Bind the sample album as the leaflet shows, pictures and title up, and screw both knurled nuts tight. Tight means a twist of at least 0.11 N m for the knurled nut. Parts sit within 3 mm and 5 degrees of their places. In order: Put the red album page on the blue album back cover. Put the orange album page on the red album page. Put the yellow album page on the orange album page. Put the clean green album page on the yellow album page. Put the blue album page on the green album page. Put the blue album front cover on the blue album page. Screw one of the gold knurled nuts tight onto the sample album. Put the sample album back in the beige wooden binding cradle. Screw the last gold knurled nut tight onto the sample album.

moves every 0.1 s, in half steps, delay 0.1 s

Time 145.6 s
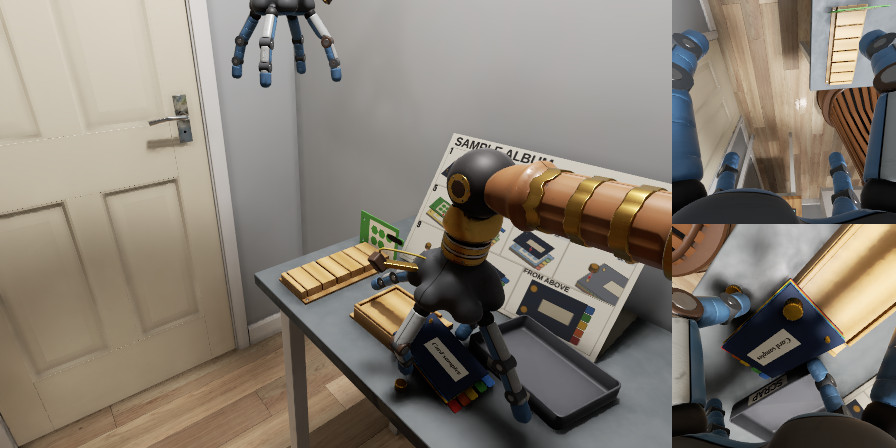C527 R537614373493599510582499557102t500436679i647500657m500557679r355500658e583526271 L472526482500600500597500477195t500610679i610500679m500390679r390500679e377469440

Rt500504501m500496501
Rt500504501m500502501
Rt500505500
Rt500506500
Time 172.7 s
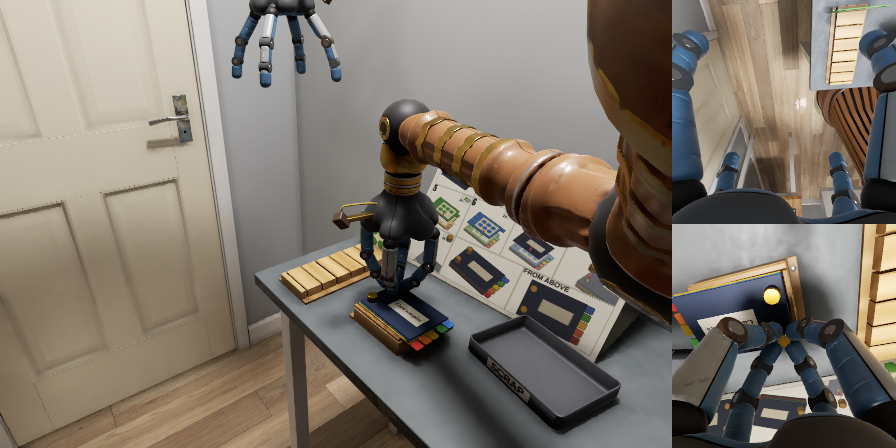C527 R525607408500600499553500585012t500484679i516500679m500516679r484500678e554534307 L472526482500600500597500477195t500610679i610500679m500390679r390500679e377469440

R499500498502600499500
R499498498500602500500
R499498496500602500500e473520502
R501500496500600498500
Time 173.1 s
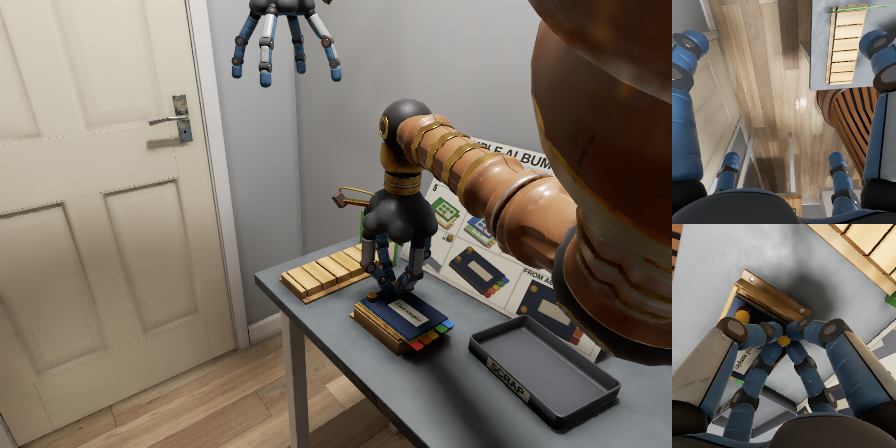C527 R525608408500600499598500522012t500484679i516500679m500516679r484500678e548539306 L472526482500600500597500477195t500610679i610500679m500390679r390500679e377469440

R499498498500600498500
R499498496500602498500e471518501
R499500496502602499500i489499493m498488493r510501495
R499498498500592498500
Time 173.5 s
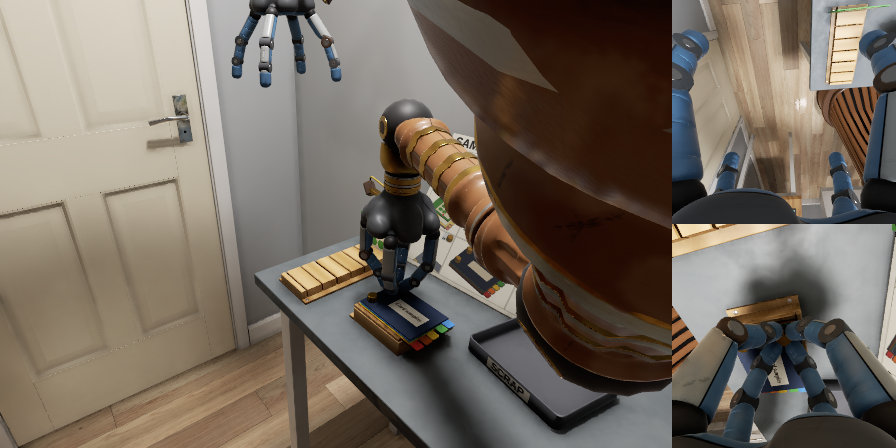C527 R525608408500600500584500446012t500484679i516500679m500516679r484499678e542545304 L472526482500600500597500477195t500610679i610500679m500390679r390500679e377469440

R499498498500554500500
hold
hold
Ri489499495m498489494r509500496
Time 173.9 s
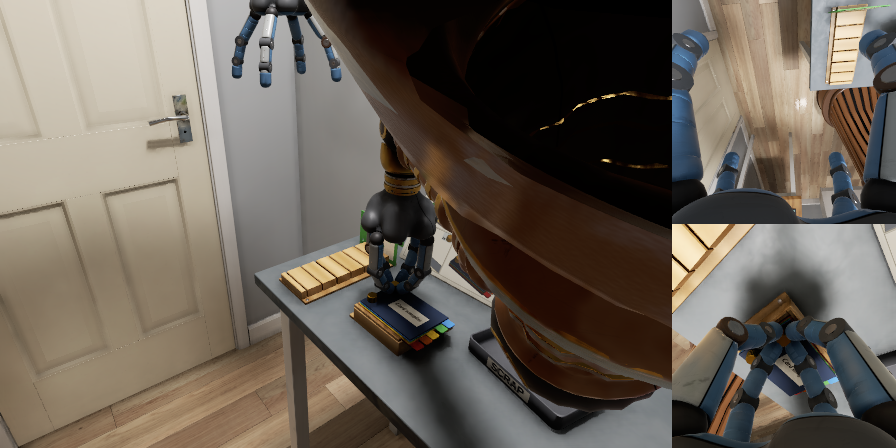C527 R525608408500600500569500428012t500484679i516500678m500516679r484500678e539546304 L472526482500600500597500477195t500610679i610500679m500390679r390500679e377469440

R499498496500496498500t500504498i495499497m499495497r504500498
R499498496500486498500t500499500i500500499m500501500r500500499e509490506
R501498496500452500500i501500500r499500500
R500498498500418502500t500498500i501500500m500501500r498500500
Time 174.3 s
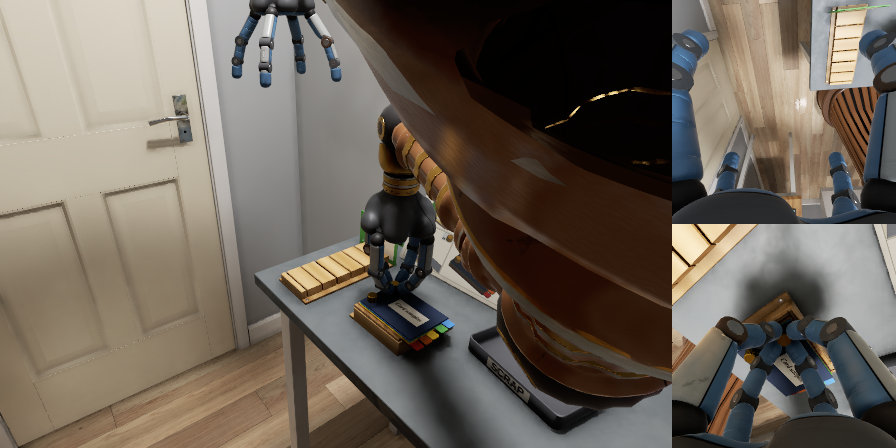C527 R525608408501600500581499441015t500482679i518501679m500517679r483499678e541545304 L472526482500600500597500477195t500610679i610500679m500390679r390500679e377469440

R500498498500402502500t500498500i501500500m500502500r498501500e528474511
R500498498500400500500t500497500i503500500m500503500r497501500
R500498498500400500500t500496500i505500500m501506500r496501500e528470511
R499498496500398502500t500496500
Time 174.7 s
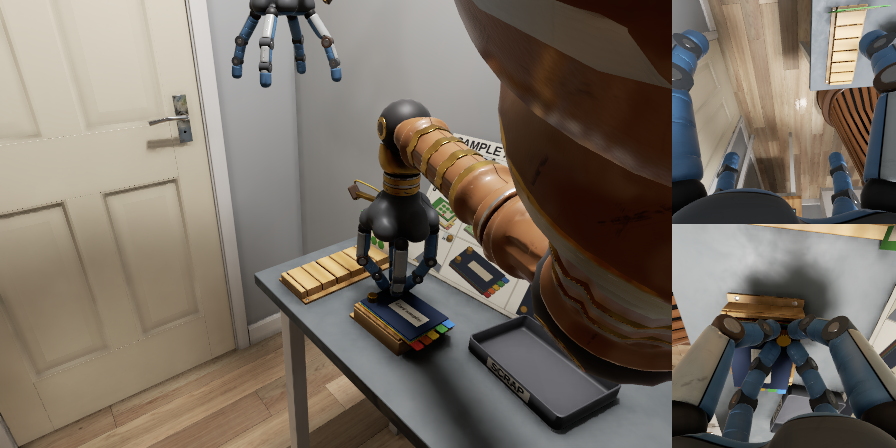C527 R525608408501600500600499504019t500481679i520501679m500519679r480500678e546542305 L472526482500600500597500477195t500610679i610500679m500390679r390500679e377469440

R499498496500398502500t500496500m500503500
R500496498500400502500e522468513
R500496498500400500500
R500496498500400500500e521466515
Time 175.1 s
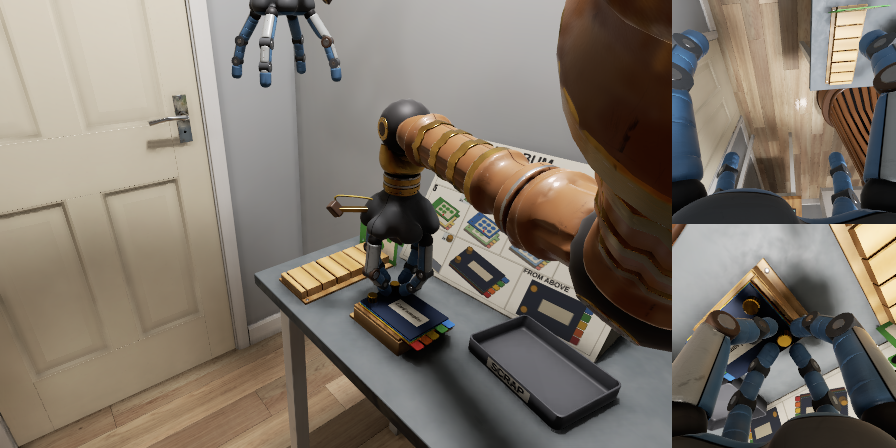C527 R525608408501600500560499580028t500476679i523501679m500523679r478500678e553534307 L472526482500600500597500477195t500610679i610500679m500390679r390500679e377469440

R499498496500400502500t500501500
R500498498500400502500
R500498498500400500500r499500500e515468516
R499496498500402500500
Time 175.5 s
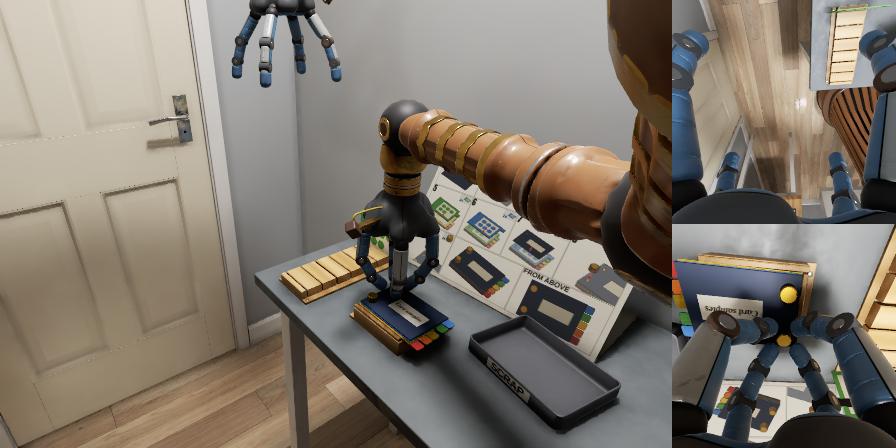C527 R525608408501600500487500599027t500477678i523501679m500523679r478500678e558528308 L472526482500600500597500477195t500610679i610500679m500390679r390500679e377469440

R499496498500404500500i500499500
R499498496498406500500e510470517
R501498496500406500500
R500496498500404502500
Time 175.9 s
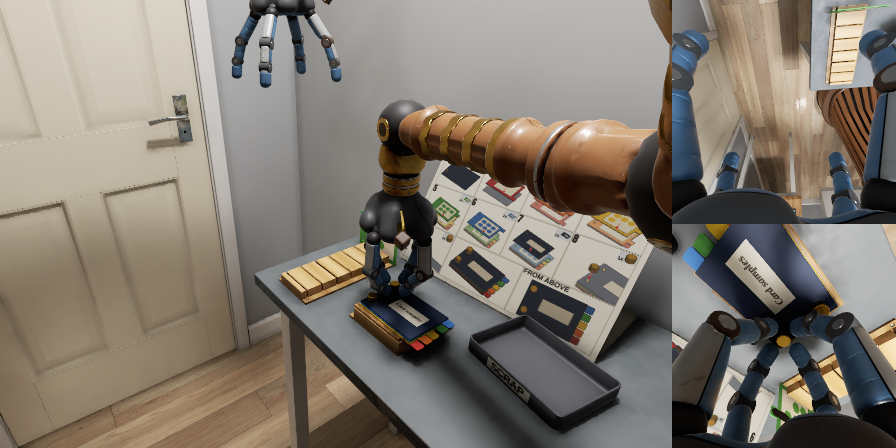C527 R525608408501600500430501571027t500477679i523500679m500523679r477500678e561523310 L472526482500600500597500477195t500610679i610500679m500390679r390500679e377469440

R499496498500404502500e507470514
R500498498500404500500
R500498498500404500500
R499498496500404500500
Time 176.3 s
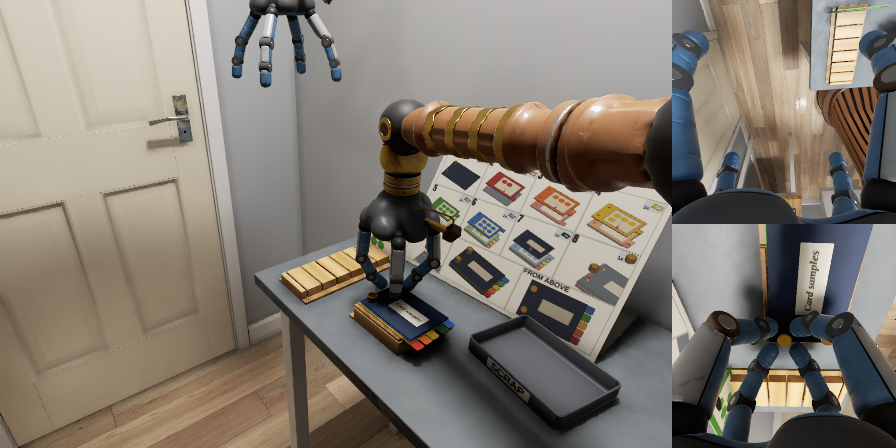C527 R525608408500600500400500495027t500477679i523500679m500523679r477500678e563516312 L472526482500600500597500477195t500610679i610500679m500390679r390500679e377469440

R499496496500404500500e506462520
R500496498500404500500
R500496498500404500500e502468517
R499498496500404502500
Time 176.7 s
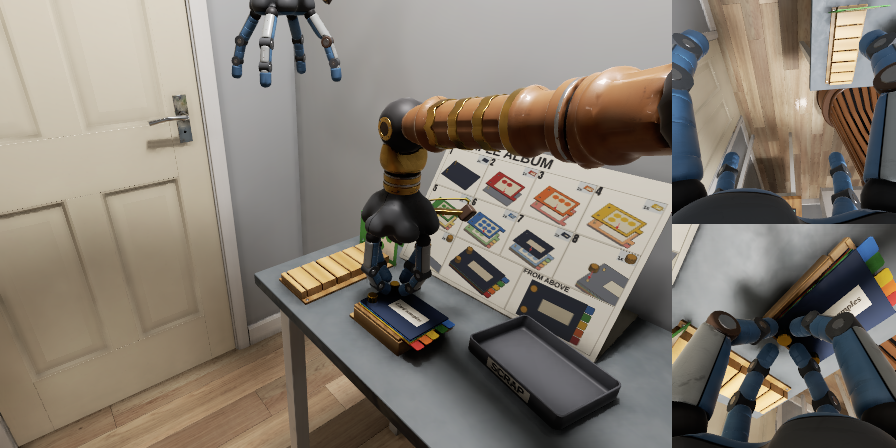C527 R525608408501600500430500428027t500477679i523500679m500523679r477500678e565509315 L472526482500600500597500477195t500610679i610500679m500390679r390500679e377469440

R500496498500406502500
R499498498500406500500e498456524
R499498498500406500500e498428534
R500496498500408500500m500499500e495438530
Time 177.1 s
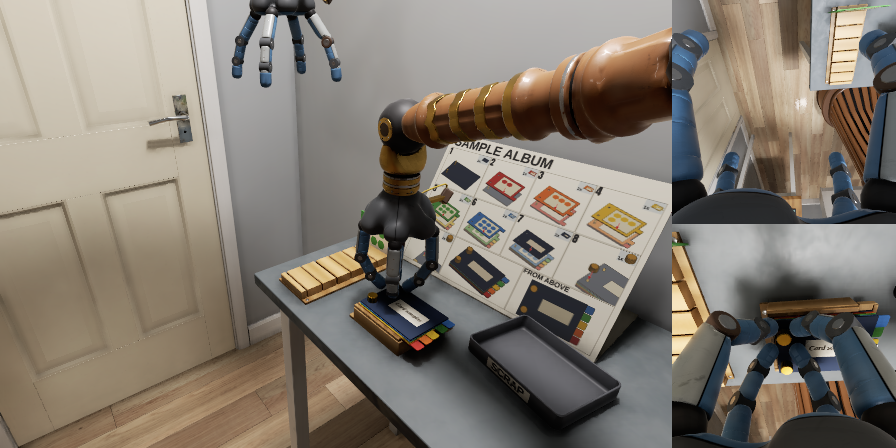C527 R525608408501600500497500400027t500477679i523500679m500523679r477500678e566499319 L472526482500600500597500477195t500610679i610500679m500390679r390500679e377469440

R500496498500434500500t500504500i496500500m500495500r504500500
R501496496500470502500e497492505
R501498494500520502500t500504500i495500500m500495500e497516497
R500498498502566500500t500504500i495500500m500495500r504500500e494564482
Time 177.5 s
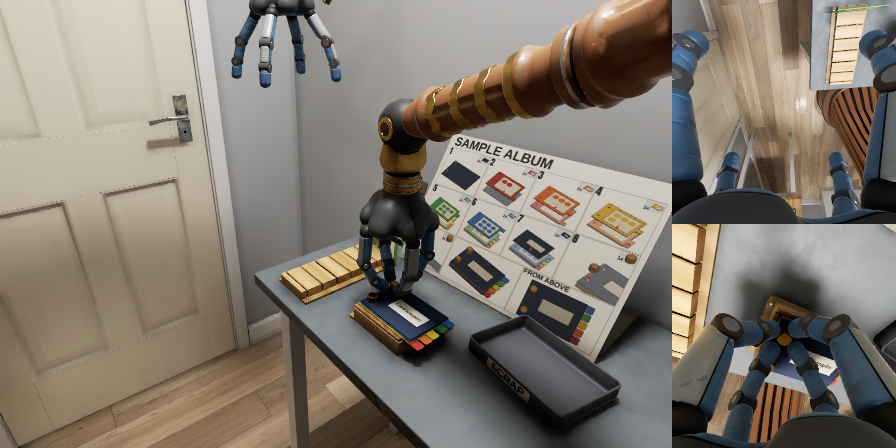C527 R525607408500600500520500402018t500481679i519500679m500519679r480500678e566496320 L472526482500600500597500477195t500610679i610500679m500390679r390500679e377469440

R499500498500588500500t500504500i495500500m500495500r504500500e487598466
R499500496500594500500t500504500i495500500m500499499r504500500e484584474
R499500496500596498500t500499500i500501499m500500499r505500500
R499500498500596498500t500503498i495501497m500494497r504500498
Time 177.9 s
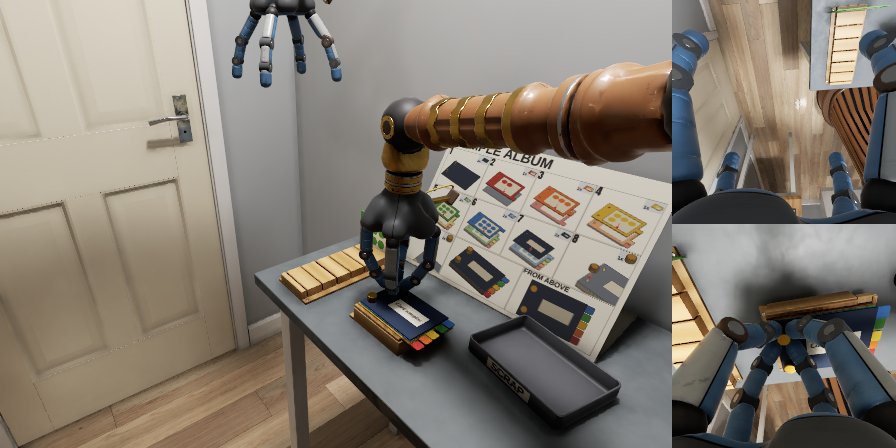C527 R525607408500600500452500412015t500483680i517499680m500518679r483500680e565512314 L472526482500600500597500477195t500610679i610500679m500390679r390500679e377469440

R499500498500598498500t500506496i491501495m500489495r508499495
R499500496500598498500t500509495i486501492m500485493r511499492
R499500496500596498500t500508496r511499494e486520499
R500500498500596500500i487502493m500488494
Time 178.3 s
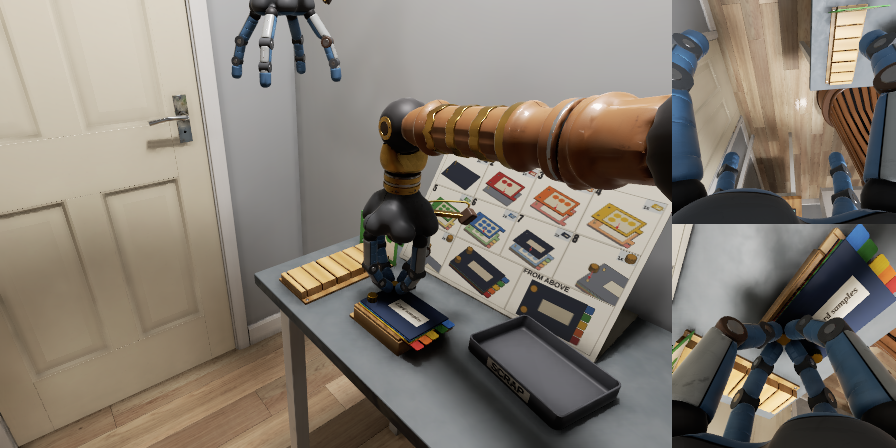C527 R525607408500600500405500469012t500484678i516498678m500515679r484501678e563518312 L472526482500600500597500477195t500610679i610500679m500390679r390500679e377469440

R500500498500596500500i488502494
R499500496500598498500e484524498
R499500496500598498500
R499500498500596500500
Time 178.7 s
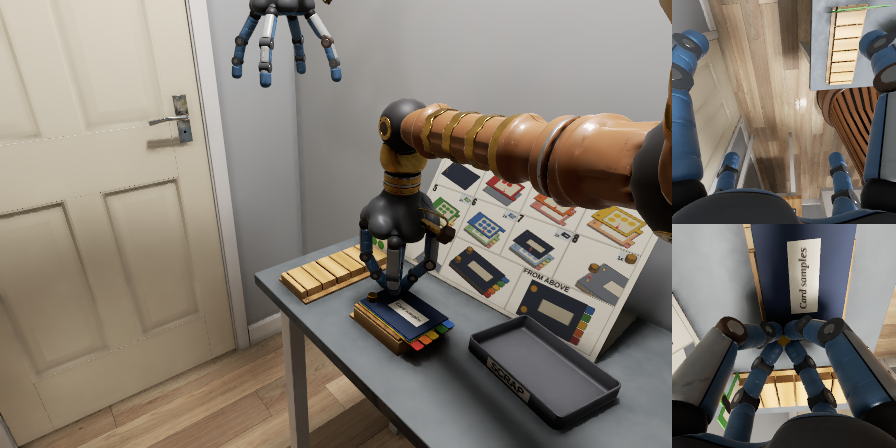C527 R525607408500600500410500543012t500484678i516498679m500516679r484501678e561523310 L472526482500600500597500477195t500610679i610500679m500390679r390500679e377469440

R499500496500596500500e482522498
R499500496500596498500
R499500498500598498500
R499500498500598500500m500487493
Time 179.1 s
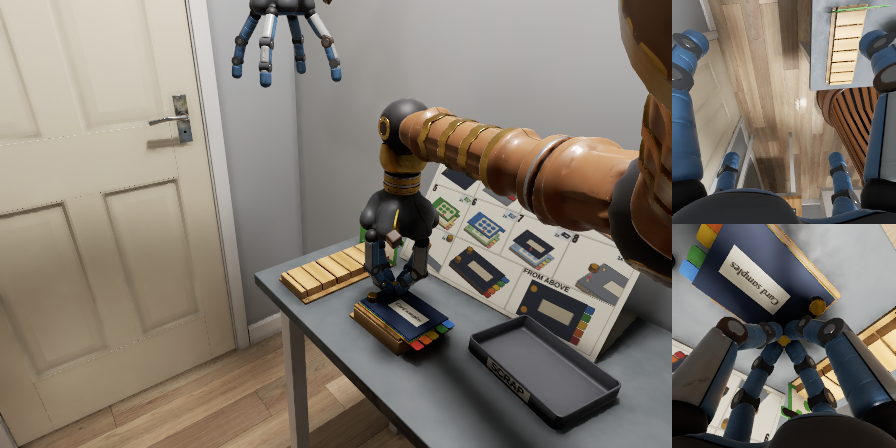C527 R525607408500600500463501593012t500484678i516499679m500516679r484501678e557530308 L472526482500600500597500477195t500610679i610500679m500390679r390500679e377469440

R499500496500596500500e478522499
R499500496500596498500
R500500498500598498500
R500500498502600500500e476522498
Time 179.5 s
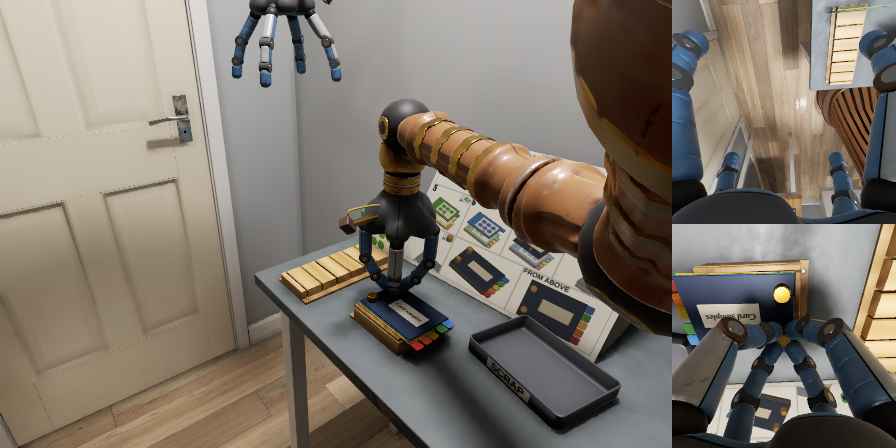C527 R525607408500600499528501596012t500484678i516499679m500516679r484501678e553534307 L472526482500600500597500477195t500610679i610500679m500390679r390500679e377469440

R499500496502602500500
R499500496500602498500
R499500496500602498500e470520503
R499500498500602498500m501486493r510498495
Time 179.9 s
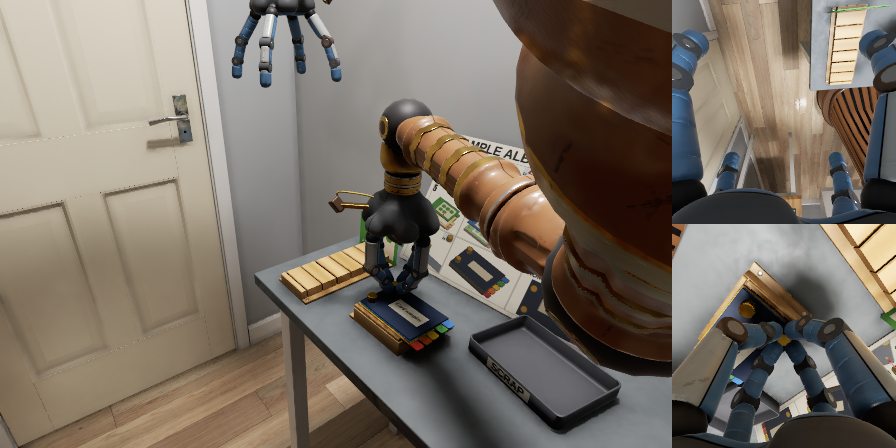C527 R525608408500600500592500539012t500484678i516498679m500516679r484501678e546541305 L472526482500600500597500477195t500610679i610500679m500390679r390500679e377469440

R499500498500600500500
R499500496500600500500e473518502
R499500498500602498500
R499500498500602498500
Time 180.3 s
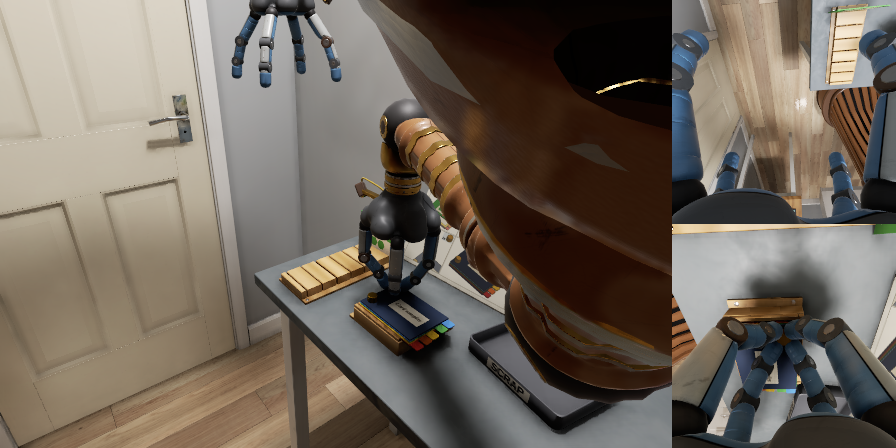C527 R525608408500600499593500462012t500484679i516498679m500515679r484500679e540546305 L472526482500600500597500477195t500610679i610500679m500390679r390500679e377469440

R499500498500588498500e475512502
R499500498500550498500
hold
hold
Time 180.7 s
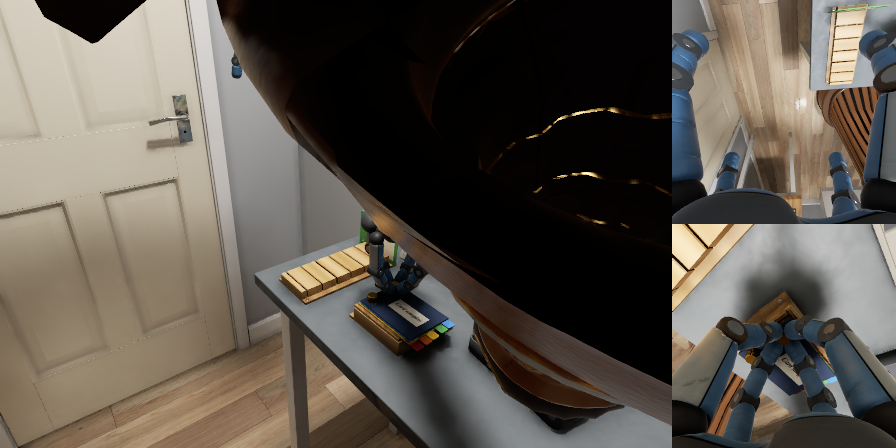C527 R525608408500600499569499427012t500484679i516498679m500515679r484500679e537548304 L472526482500600500597500477195t500610679i610500679m500390679r390500679e377469440

R499500498502494500500t499507496i489503494m501487492r508499495
R499500498502484500500t500503499i495501498m500494497r504499498
R499500498500450500500t500499500i501500500m500501500r499500500
R499500498500416500500e525478508
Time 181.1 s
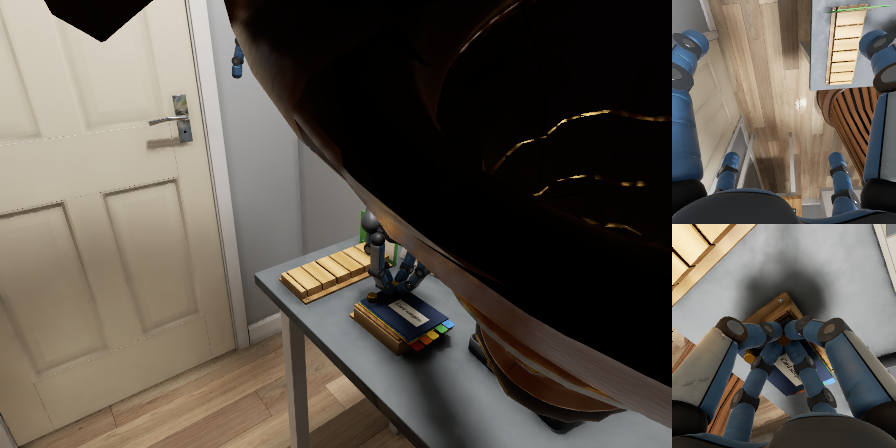C527 R525608408500600500580500440014t500483679i517499679m499516679r483500679e538548304 L472526482500600500597500477195t500610679i610500679m500390679r390500679e377469440

R499500498500400500500t500499500i502500500m501502500r498500500
R500498498500396500500t500498500i502499500m501502500r498500500
R499498498500396502500t500496500i504499500m502504500r496500500e530472511
R500498498500398502500t500494499i506500499m501507499r496500500
